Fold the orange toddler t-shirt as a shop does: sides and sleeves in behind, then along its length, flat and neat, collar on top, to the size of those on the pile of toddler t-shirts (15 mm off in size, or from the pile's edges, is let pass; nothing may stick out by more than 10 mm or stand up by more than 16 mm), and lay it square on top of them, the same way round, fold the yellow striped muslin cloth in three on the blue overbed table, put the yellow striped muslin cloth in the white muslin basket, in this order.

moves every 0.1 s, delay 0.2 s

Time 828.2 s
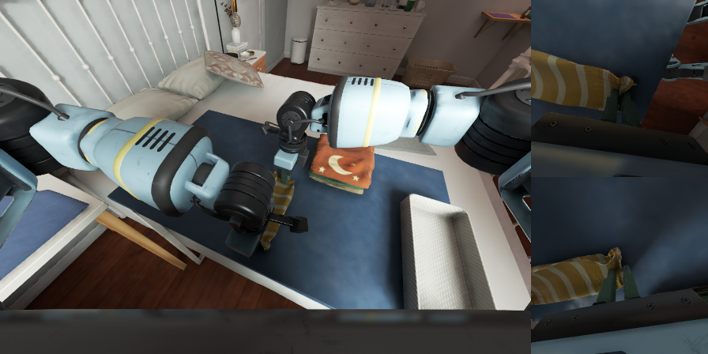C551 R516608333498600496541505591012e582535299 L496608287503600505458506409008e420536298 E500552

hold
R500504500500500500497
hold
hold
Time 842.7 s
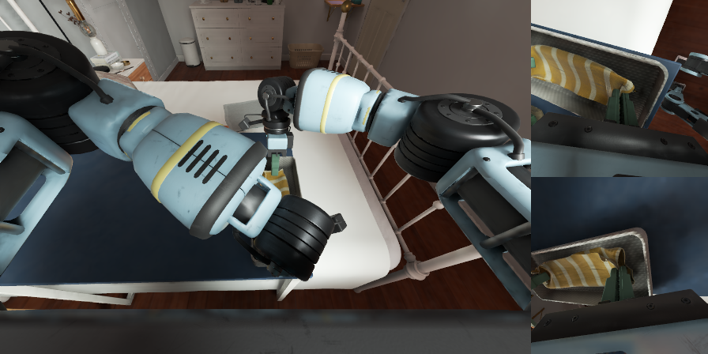C551 R508604335500595470498530595003e564542301 L509604285499595530502530405004e442526298 E500552

hold
L500500500
R500499500500500500521 L500500500500500500520
R500499500502500500500 L500499500498500500500
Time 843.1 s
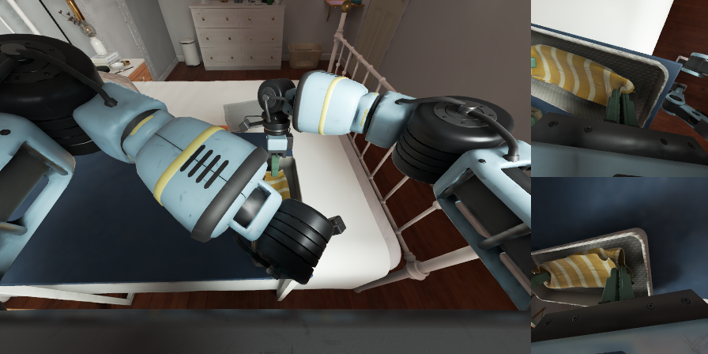C551 R508605335500595469498531595003e564542301 L509605285499595531502531405004e443526299 E500552

R500498500505500500500 L500499500495500500500
R501498500506500500500 L501498500494500499500
R501498501507500500500 L501498500494500499500
R500499501507501500500 L500499500493500500500
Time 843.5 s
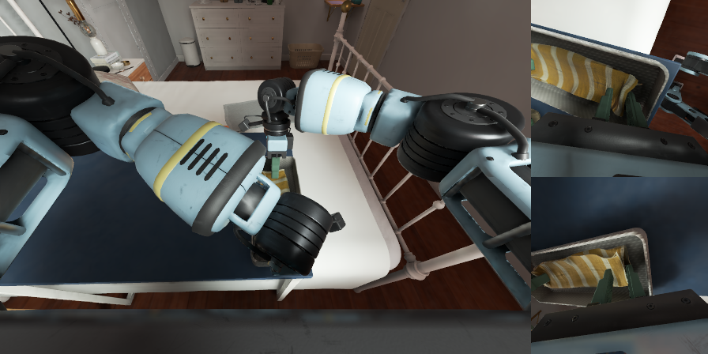C551 R508604335500597475498525597024e566540301 L509604285500597525502525403024e441527299 E500552

R500499501507500499500e506489499 L500500499492500500500
R500499502508500500500 L500500498492500500500
R500499504508500500500 L500500497493500500500
R500500504508500500500 L500500496492500500500
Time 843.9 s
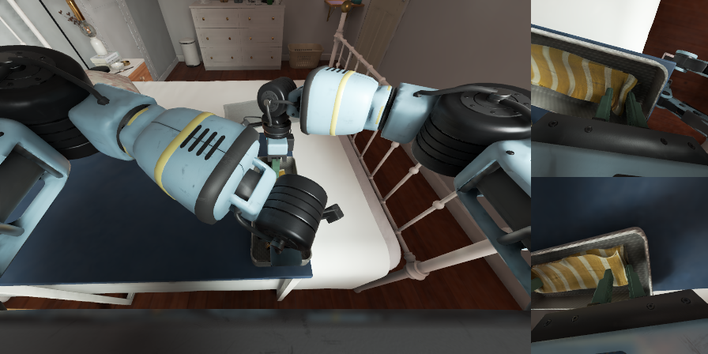C551 R508604336501599486498514599024e570537300 L509604285500599514502514401024e438529299 E500552

R500500504507500500500 L500499495492500500500
R500498504505500500500 L500497496495500500500
R500494503503500500500 L500495498497500500500
R500490501502500500500 L500490499498500500500
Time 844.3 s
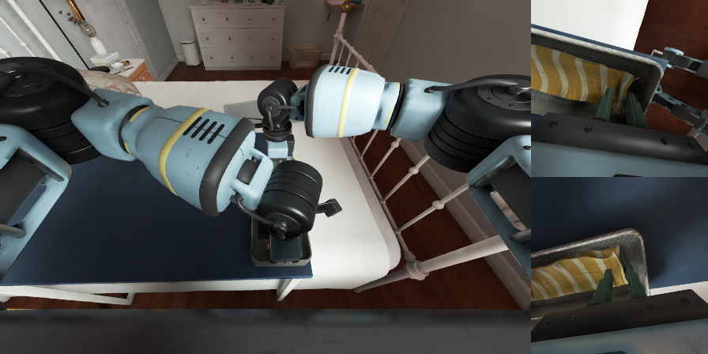C551 R508604338501600496498504600024e572535300 L509604283500600504502504400024e436531299 E500552

R500487501 L500487499
R500485500 L500485499
R500485500 L500485499
R500485500 L500485500
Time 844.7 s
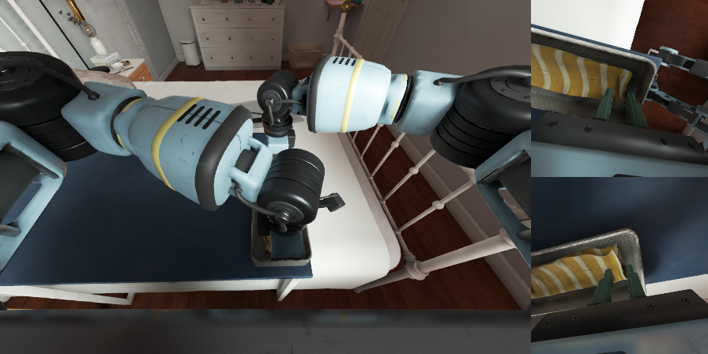C551 R508598338501600498498503600024e573532300 L509598283500600503502503400024e435529299 E500552

R500485500 L500485500e498488498
R500485500499500500500 L500485500501500500500
R500486500 L500486500
R499491500 L500492500
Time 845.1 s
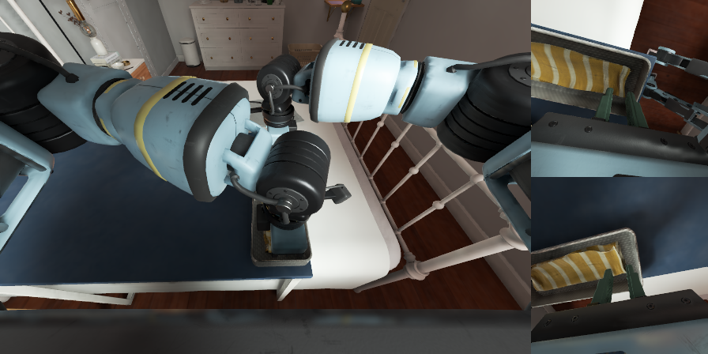C551 R508592338501600497498503600024e573529299 L509592283500600503502503400024e435524298 E500552

hold
L500500500
hold
R501499500500500500540 L499499500500500500540
R505494499500500501540 L496494499500500499540
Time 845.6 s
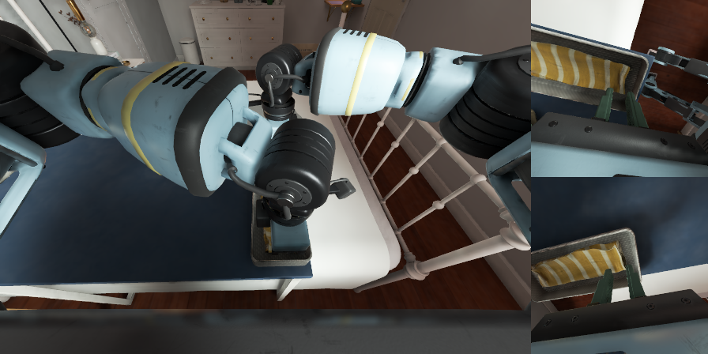C551 R508589338501600497498503600024e572528299 L509590283500600504502504400024e434523298 E500552

R510488498500501503540 L492488499500501498540
R514483497500501504540 L489484499500501497540
R516480495500501504540 L487481499500501496540
R518479493500501504540 L483480499500500496540
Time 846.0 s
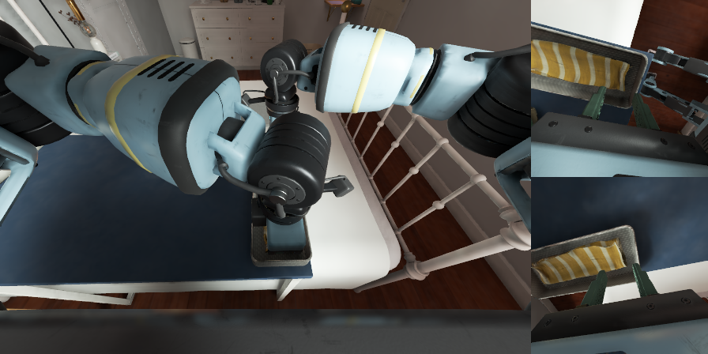C551 R511586338498600497499503600060e578526298 L507586282502600504501504400062e429521297 E500552

R521480491500501505528 L480480499500500496527
R523481489500500505500 L476481500500501495500
R523483486500500505500 L473483501499501495500
R524485481500500505500 L470484501499500495500
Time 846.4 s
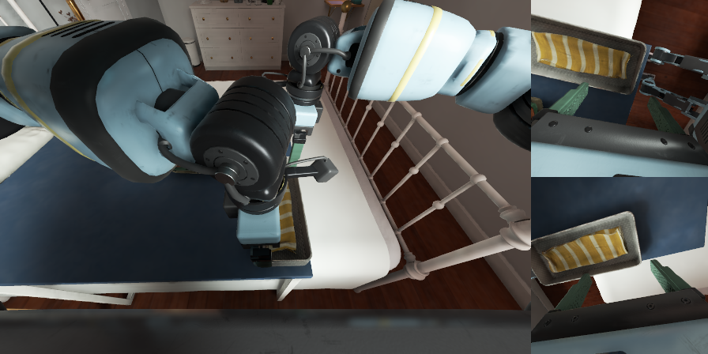C551 R519577334491600497500503600110e591523294 L499577282509600504501504400110e416519294 E500552

R525485477501500505500 L469485501499500495500e459501482
R525485473501500505500 L467486502499500495500e456500477
R524486469500500505500e536496476 L466486503499500495500e456505475
R523489467500500505500 L464488503499500495500e459510473
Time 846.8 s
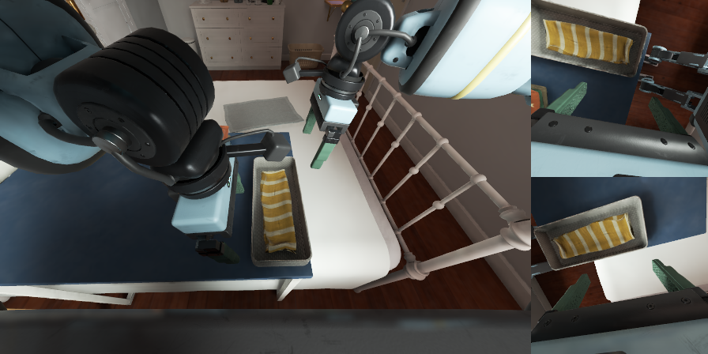C551 R530570325483599498499501600110e607522286 L486570283517599503501503400110e397520286 E500552

R522490466500500504500 L464490504499500495500e461512471
R521493465500500504500 L466492504499500496500e464510470
R519494465500500504500 L467494504499500496500
R517496467500500504500 L470496504499501497500
